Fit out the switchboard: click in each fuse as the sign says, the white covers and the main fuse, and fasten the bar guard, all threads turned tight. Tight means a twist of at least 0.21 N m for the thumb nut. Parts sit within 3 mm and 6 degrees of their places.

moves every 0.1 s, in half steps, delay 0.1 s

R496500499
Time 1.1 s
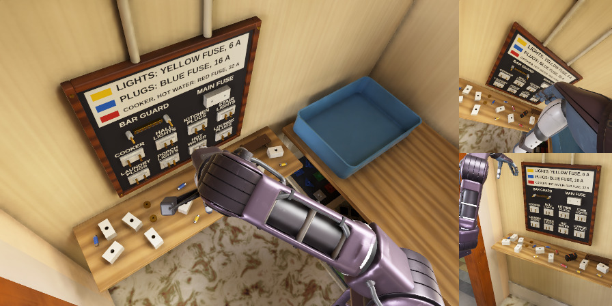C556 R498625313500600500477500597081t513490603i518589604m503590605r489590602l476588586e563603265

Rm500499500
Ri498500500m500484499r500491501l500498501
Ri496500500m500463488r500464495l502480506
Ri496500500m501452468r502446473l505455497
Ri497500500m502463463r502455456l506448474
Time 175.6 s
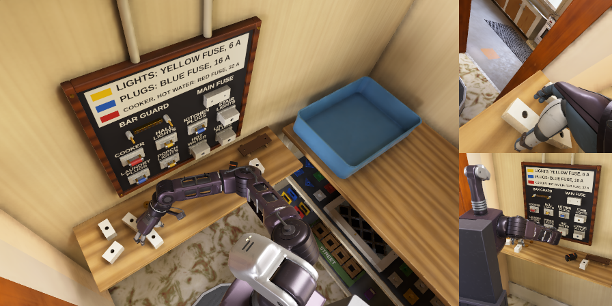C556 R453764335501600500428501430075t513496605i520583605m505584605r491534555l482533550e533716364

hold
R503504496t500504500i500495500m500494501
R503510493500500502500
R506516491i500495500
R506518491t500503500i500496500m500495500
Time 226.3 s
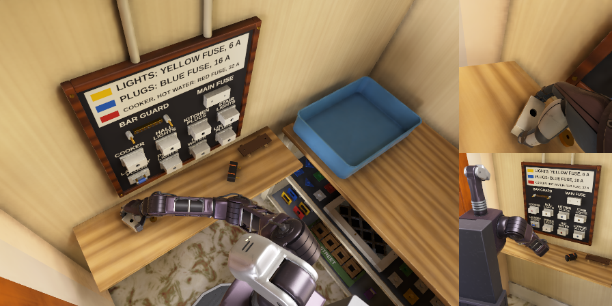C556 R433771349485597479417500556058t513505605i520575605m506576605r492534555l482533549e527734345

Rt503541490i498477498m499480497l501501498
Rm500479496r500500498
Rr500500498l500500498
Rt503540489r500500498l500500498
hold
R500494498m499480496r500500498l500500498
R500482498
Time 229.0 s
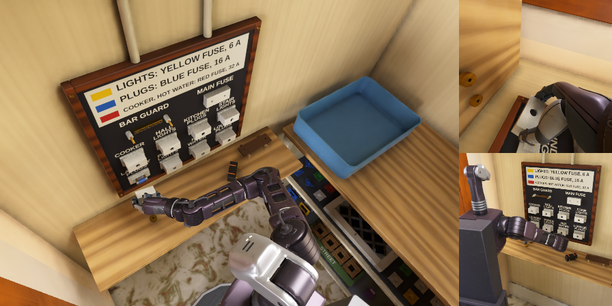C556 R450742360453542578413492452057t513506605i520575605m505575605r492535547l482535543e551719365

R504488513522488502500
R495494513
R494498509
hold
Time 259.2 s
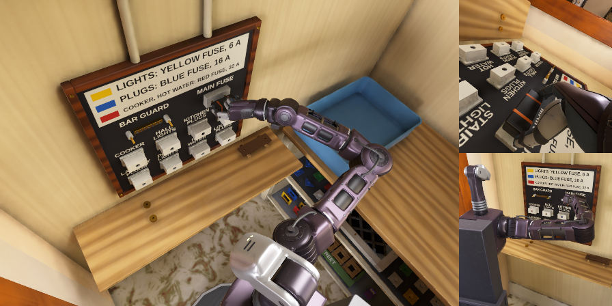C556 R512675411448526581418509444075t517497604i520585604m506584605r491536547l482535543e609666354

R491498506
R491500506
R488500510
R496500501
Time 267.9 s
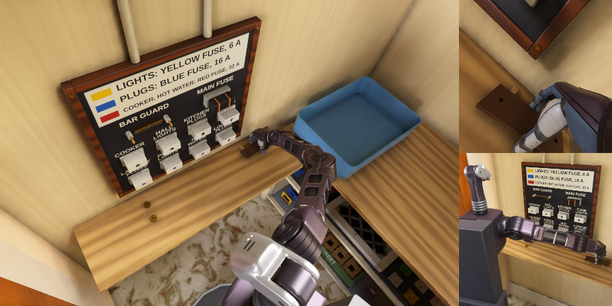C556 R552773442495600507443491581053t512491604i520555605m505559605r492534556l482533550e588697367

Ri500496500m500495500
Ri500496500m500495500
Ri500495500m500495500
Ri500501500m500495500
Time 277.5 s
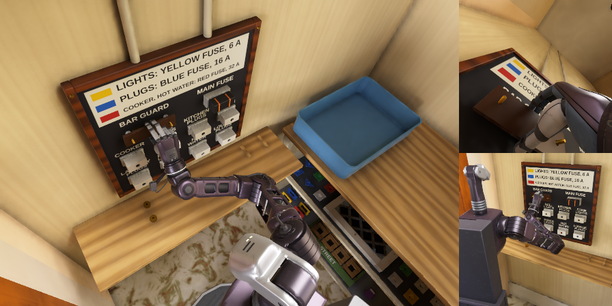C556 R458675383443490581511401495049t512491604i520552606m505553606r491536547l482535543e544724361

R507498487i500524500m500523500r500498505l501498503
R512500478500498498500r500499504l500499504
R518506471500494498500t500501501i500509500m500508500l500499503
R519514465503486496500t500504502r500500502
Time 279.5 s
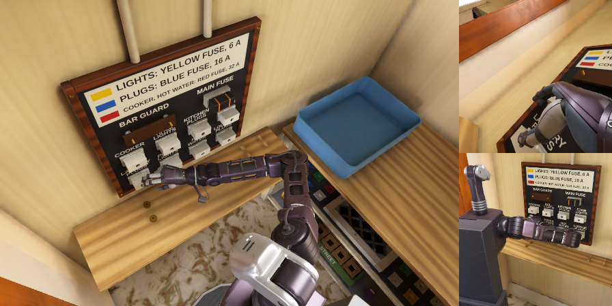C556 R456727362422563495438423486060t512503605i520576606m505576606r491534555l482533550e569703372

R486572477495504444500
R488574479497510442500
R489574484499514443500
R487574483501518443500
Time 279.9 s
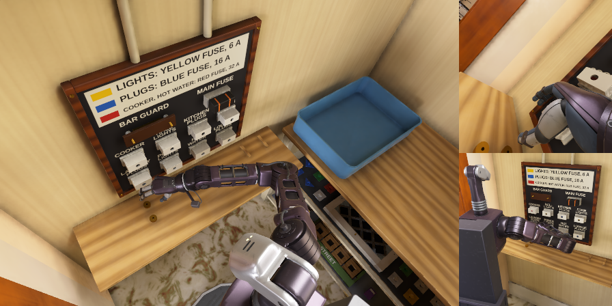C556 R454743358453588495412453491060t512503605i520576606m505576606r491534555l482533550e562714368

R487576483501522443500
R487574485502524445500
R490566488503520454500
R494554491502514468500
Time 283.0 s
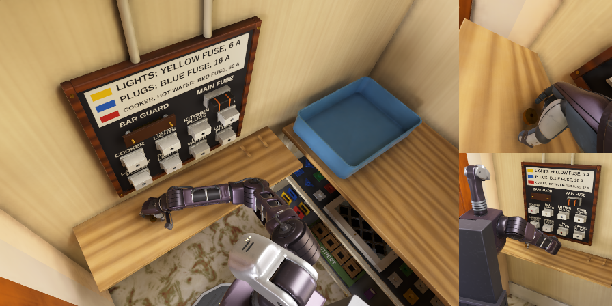C556 R451773353500600500401500517036t513506604i513573605m505537563r491534555l482533550e541726358

Ri500494500
Rt500503500i500495500
Rt500504500i500495500
Rt500504500i500495500
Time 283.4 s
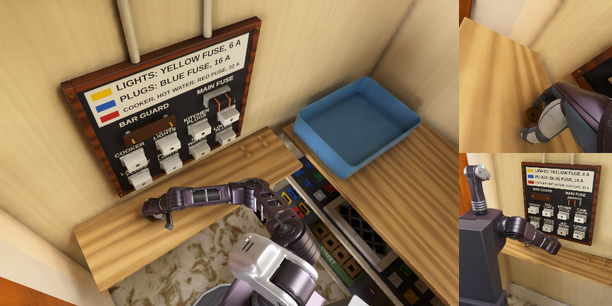C556 R451774353500600500401500517028t513510604i513566605m505537563r491534555l482533550e541727358

Rt500504500i500495500
Rt500504500i500496500
Rt500504500i500496500
Rt500504500i500496500
Rt500504500i500496500
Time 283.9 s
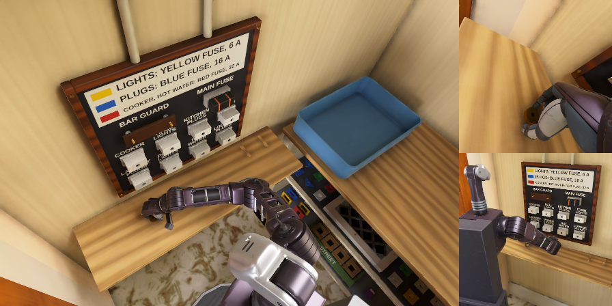C556 R451774353500600500401500517019t513517604i513559605m505537563r491534555l482533550e541727358

Rt500504500i500496500
Rt500504500i500496500
Rt500504500i500496500
Rt500501500i500499500
Rt500510497i501490497m500500498r500500499l500500499
Rt501520494i503481493m500500497r500500497l501500498
Rt502526490i504475489
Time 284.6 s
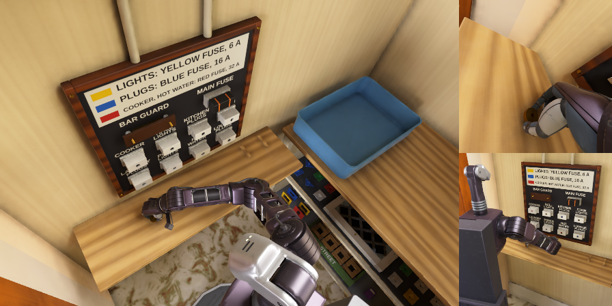C556 R451774353500600500401500517013t513521605i513556605m505537562r491534555l482533550e541727358

Ri504476490m500500497l501501498
Rt503525491i503475490m500500497r500500498l501500498
Ri502475489r500500498
Rt505524491m500500497r500500498l500500498
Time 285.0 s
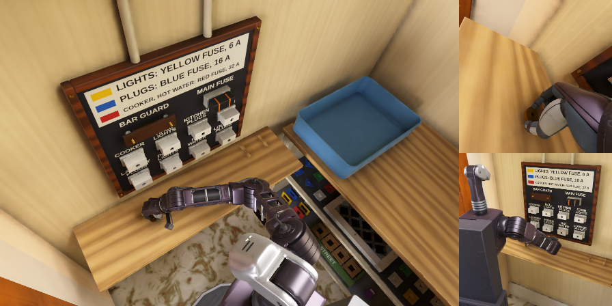C556 R451774353500600500401500517010t511523604i516555605m505537559r491534552l483533547e541727358

hold
Rt506525491m500500498r500500498l500500498
Rm500500498r500500498l500500498
hold
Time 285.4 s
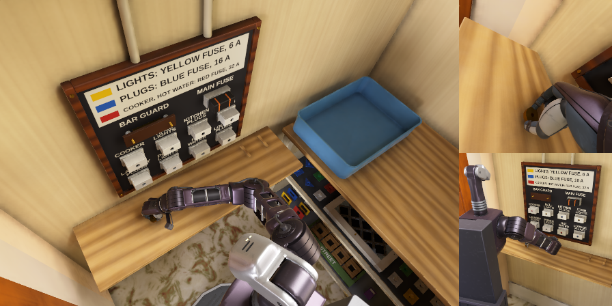C556 R451774353500600500401500517011t513522604i515554605m505537556r492534550l482533545e541727358

R500492498
R500478498502500500500m500501498r500501498l500501499
R500456500507498503500
R498432502515496507500
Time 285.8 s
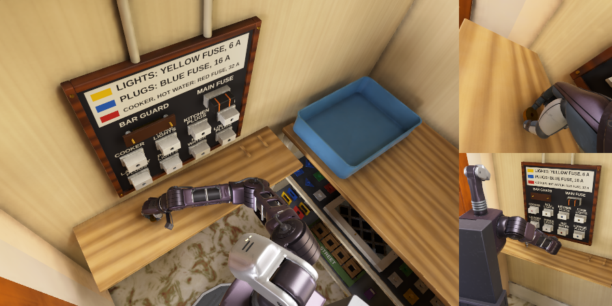C556 R451772353500600500401499517011t514522604i514554605m505537554r492534548l482533544e541726359

R497412504528492512500
R497398507541490518500
R498392508548488524500
R498390510552490526500
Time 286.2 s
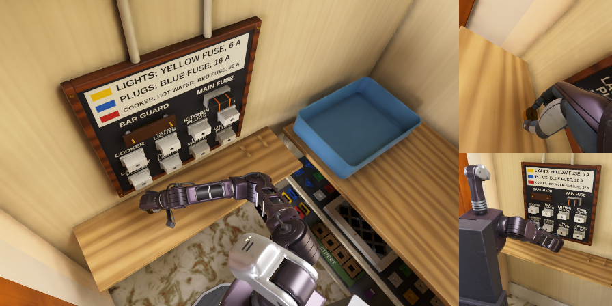C556 R450755355491598519401488511012t514522604i514554605m505538553r492535547l482534543e542722362

R500388510556492527500
R500386508555494529500
R503384507555494531500e509478516
R505382505555496533500e511478516
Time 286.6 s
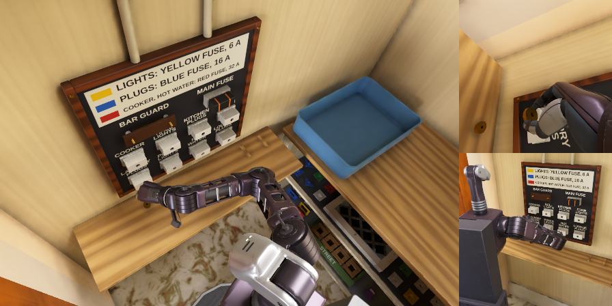C556 R450732359471580553405468496012t514522604i514554605m505538553r492535547l482534543e544718365

R509382506552496535500
R511380504552496537500
R511380504554496537500
R514380503554496537500e516478513
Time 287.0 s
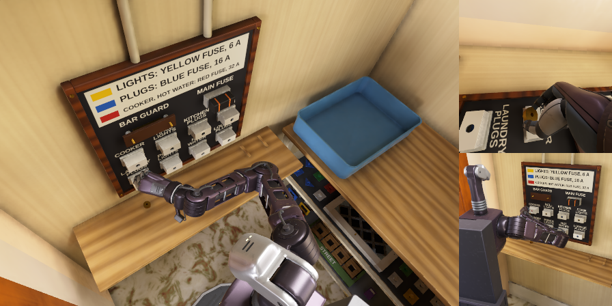C556 R451706361453545576416451478012t514522604i514554605m505538553r492535547l482534543e546714368

R512392502546496534500e515476515
R507410505537496528500
R500442508525496517500
R494474511513498509500
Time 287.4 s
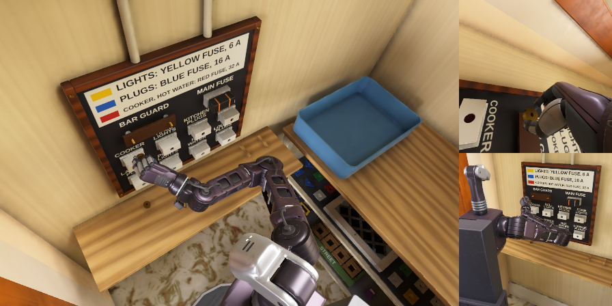C556 R453682362445507583430443458012t514522604i514554605m505538553r492535547l482534543e549710370

R492492509
hold
hold
hold
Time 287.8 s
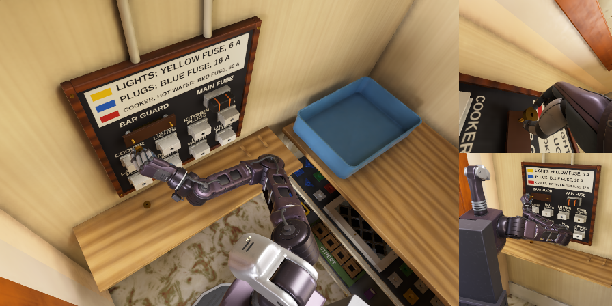C556 R452679365444500583432443454012t514522604i514554605m505538553r492535547l482534543e550709371

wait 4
R498500500
R497500504
R495498505
R495498507
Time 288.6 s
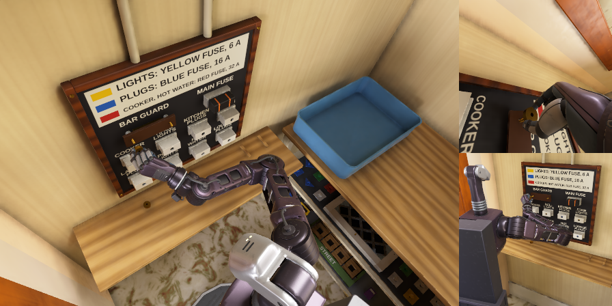C556 R452679365444500583432443454012t514522604i514554605m505538553r492535547l482534543e550709371

R493498507
R494498509
R495498505
R495500503
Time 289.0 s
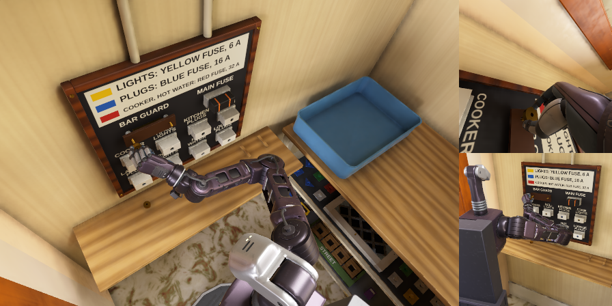C556 R451679367444500583432443454012t514522604i514554605m505538553r492535547l482534543e549709371

R495500503
R495498505
R495498505
R492498509
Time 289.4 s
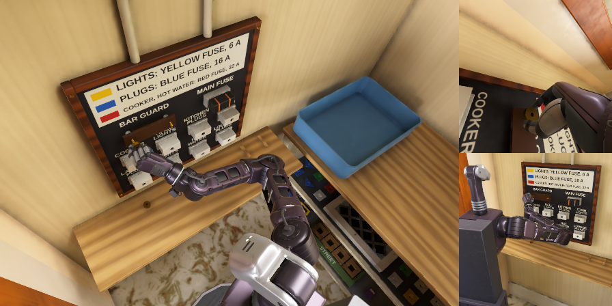C556 R450679368444500583432443454012t514522604i514554605m505538553r492535547l482534543e549709371

R498500498
hold
hold
hold
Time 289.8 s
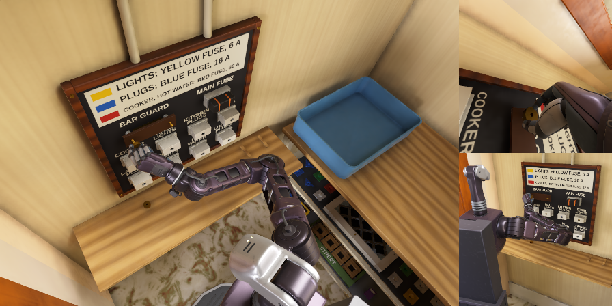C556 R450679368444500583432443454012t515522604i514554605m505538553r492535547l482534543e549709371

hold
hold
R501498496
R503498493
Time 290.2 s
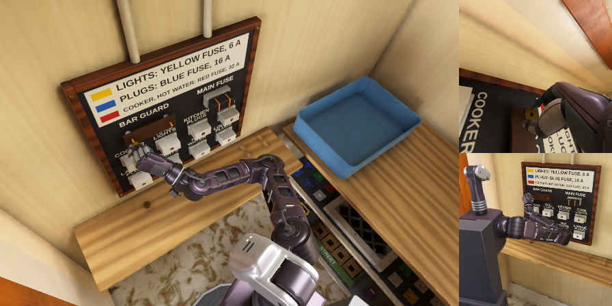C556 R450679368444500583432443454012t515522604i514554605m505538553r492535547l482534543e549709371

R506498489
R509500483
R509498485
R506498489
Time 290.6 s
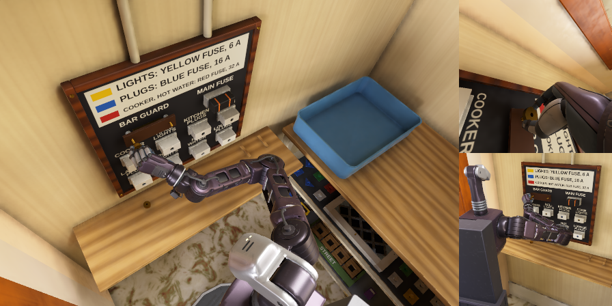C556 R451679367444500583432443454012t515522604i514554605m505538553r492535547l482534543e550709371

hold
hold
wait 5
R498498498
R496498501
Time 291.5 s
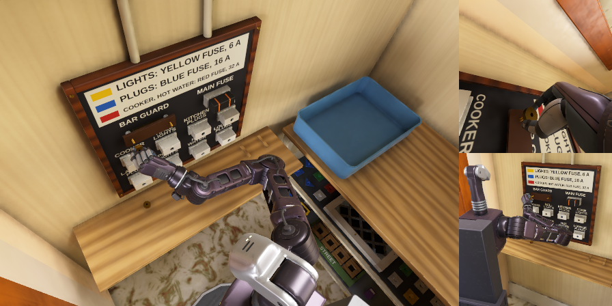C556 R452679366444500583432443454012t515522604i514554605m505538553r492535547l482534543e550709371

R493498505
R493498507
R493498507
R493498507
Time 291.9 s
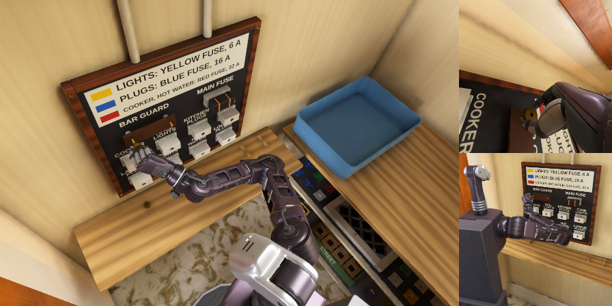C556 R451678367444500583432443454012t515522604i514554605m505538553r492535547l482534543e549709371

R495498505
R495500505t501526490i503477490r500501500l500501500
R493500505
R493500505
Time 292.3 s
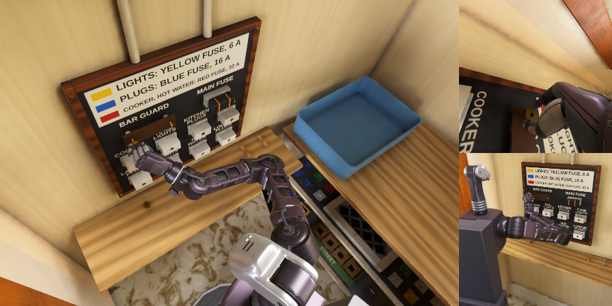C556 R450678369444500583432443454012t515522604i513554605m505538553r492535547l482535543e549709371

R493498507
R495498507
R495500503t500526490
R498500502
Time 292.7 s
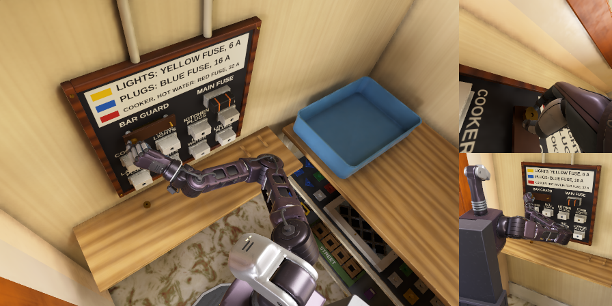C556 R448678371444500583432443454011t515522604i513554605m505538553r492536547l481535543e549709371

hold
hold
R500500500489500514500
R500500500475500532500t499526490e487546475
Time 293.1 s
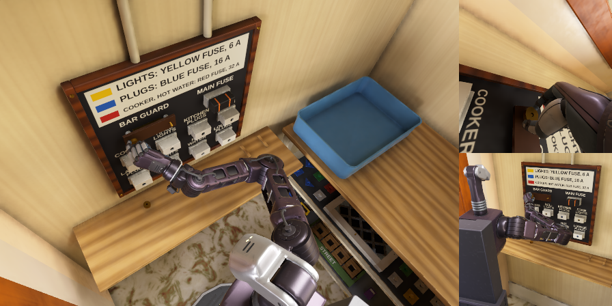C556 R448678371444500583433442454011t515522604i513554605m505538553r492536547l481535543e549709371

R500498500466500548500
R500498500460500559500
R500498500457502563500e457580430
R502498500457502563500
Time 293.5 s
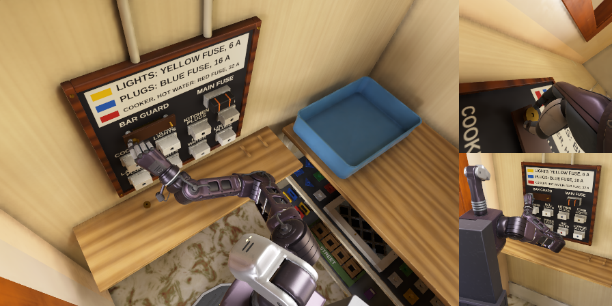C556 R448679371443501582459413473012t513522604i513554605m505538553r492536547l481535543e544722363

R502500500465502552500
R500500500476502538500
R500498500488502520500
R502498500495500507500
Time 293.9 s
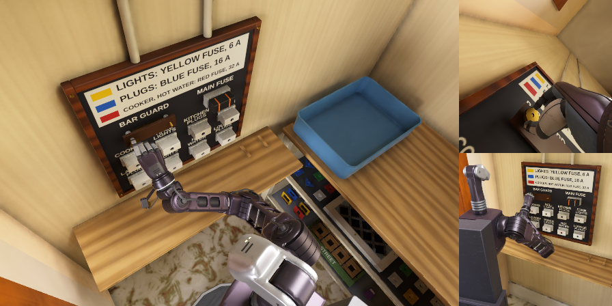C556 R448679371444500583491401494012t512522604i513554605m505538553r492536547l481535543e535733350

hold
hold
R502504500t502520494i503482494
R502512500t500507498i501494498
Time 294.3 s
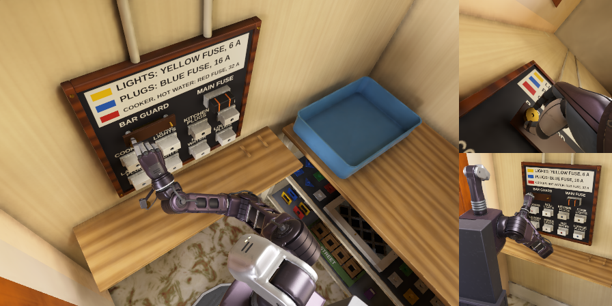C556 R448679371443501582492400496012t512522604i513554605m505538553r492536547l481535543e534734349

R502522498t500499500i500501500
R504530499500500498500t499495500i500501499
R509528504503500493500t499491500i500500499e528500512
R514522511509500485500t500488500i501500499m500499504r500500501l501498502e538492524
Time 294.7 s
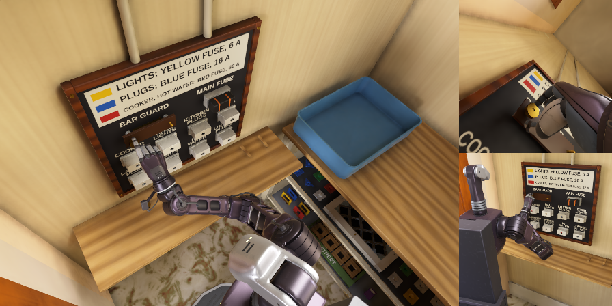C556 R449682371444500583492400495019t512521604i511568606m505538553r492536547l481535543e536735348

R518518514512500482500t501492500m500498506r500498505l500499502
R515516509512498480500t501495501i502495500m500499507r500499504l500498505
R507514503512498480500i502494500m500500505l500499504
R502514498512500482500i502494500m500500504r500500502l500500502
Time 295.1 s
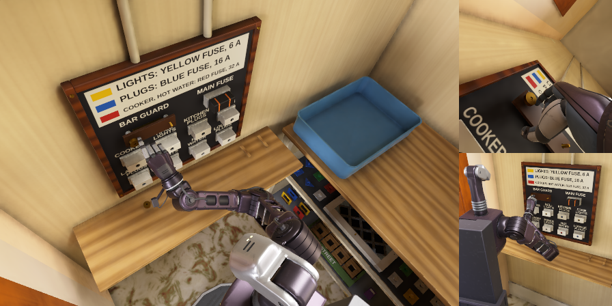C556 R453685374444500583481403487028t512512604i512569605m505536559r492534551l482533546e544733352

R497512495512500482500l501500501
R489508492512500482500m500500502r500500502l501500501
R484504489512498482500
R479502484512498482500i502502501r500500502l500500502
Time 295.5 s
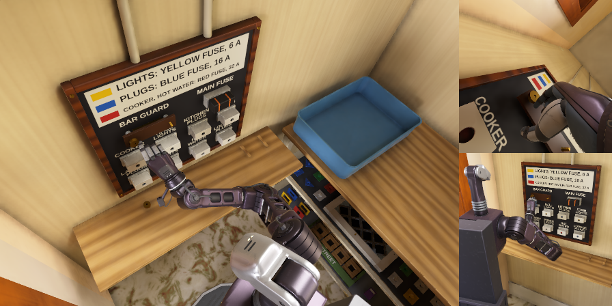C556 R453687374444501583470407480025t513512605i512562605m505536562r492534553l482533548e548731355

R477496483514500482500i502505501
R478490486514500482500i501509502
R483486491512500482500i500513502r500499501
R489484494512500482500i499515501
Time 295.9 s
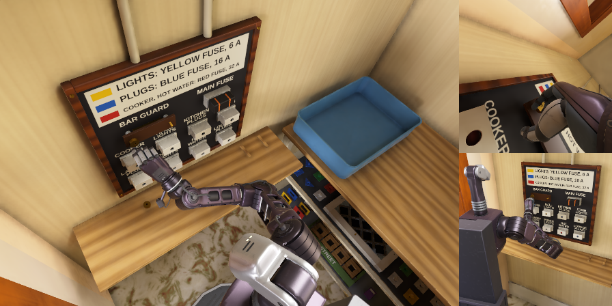C556 R449687371443500582459413472023t513512605i515558605m505536562r492534555l482533550e546729357

R498482500512500482500i499513500
R506482501512500482500i499509499
R511482504511500484500i498503500
R515484507511498484500i499496500
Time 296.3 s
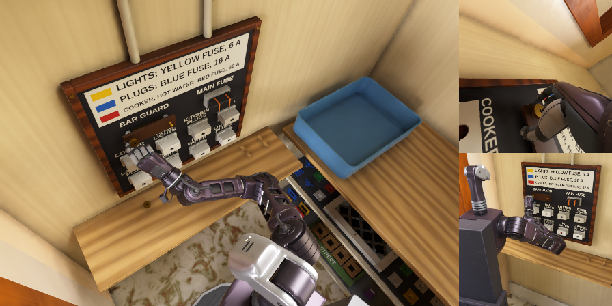C556 R449684371444501583448422465030t513512605i514573605m505536562r492534555l482533550e547723362

R518488510511498484500i499493500e535456531
R522490514511500484500i500491500
R524494515511500484500i500490500
R522498514511500484500i500488500
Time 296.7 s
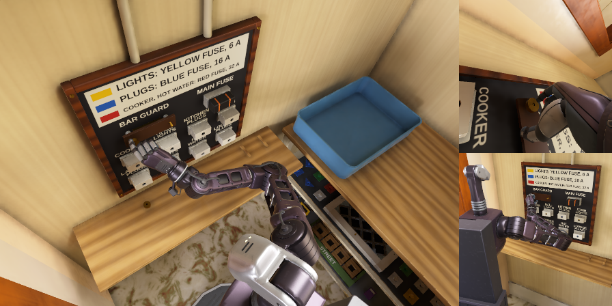C556 R453681374443500582440432459031t513512605i512574605m505536562r492534555l482533550e553715368

R516504511512500482500i501486499
R509508506509500483500i501487499
R500514500506500489500i502491499
R493516495i501498500
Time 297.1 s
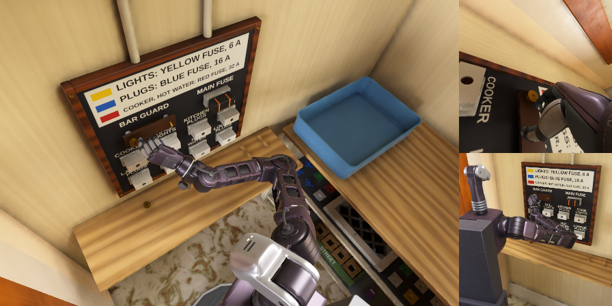C556 R456681376443501582433442454025t513512605i512561605m505536562r492534555l482533550e559708371

R486516489i500504501
R480516486i500507501
R477514483i500510501
R473508482i500513501
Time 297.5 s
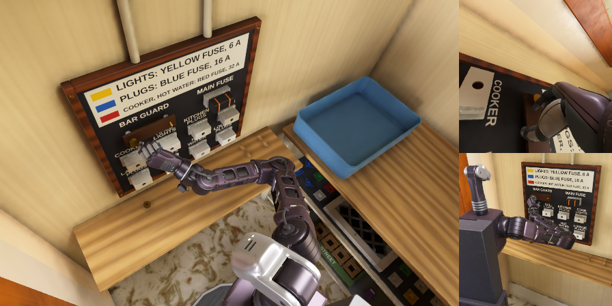C556 R455685375443501583432443454022t513512605i513557604m505536562r492534555l482533550e558710370

R475498483i500515501
R480490486i499517501
R489484492i498516501
R496484497i498510500
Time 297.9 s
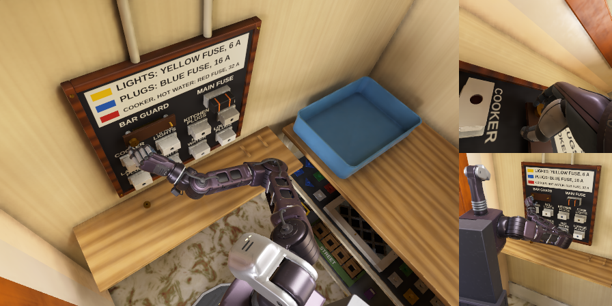C556 R450685372443501582432443454029t513512605i514569606m505536562r492534555l482533550e553712369

R506484503i499499500
R511482506i500493500
R515484507i500492500
R518486510i500491500
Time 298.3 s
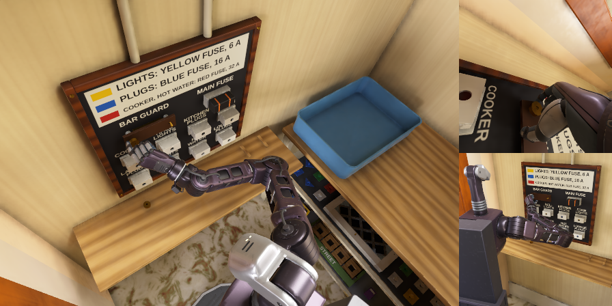C556 R451681373443501582432443454031t513512605i512574605m505536562r492534555l482533550e553710370

R520492512i500489500
R520498512i501488499
R516508511i501487499
R509514506i502487499
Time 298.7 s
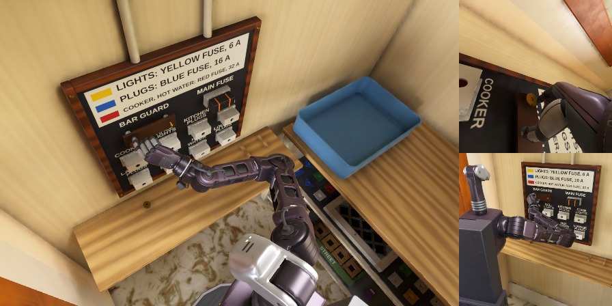C556 R455680375443500582432443454029t513512605i511570605m505536562r492534555l482533550e557708371

R500518500
R493520495
R486518489i501499500
R482518486i501503501e484508497
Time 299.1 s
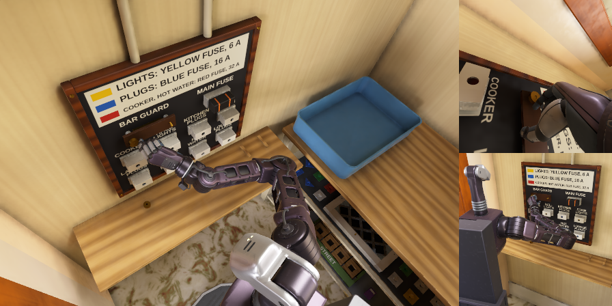C556 R456683376443500582432443454023t513512605i513558604m505536562r492534555l482533550e559710370

R477514483i501506501
R475508483i500509502
R476500485i500512502
R480494488i499514502
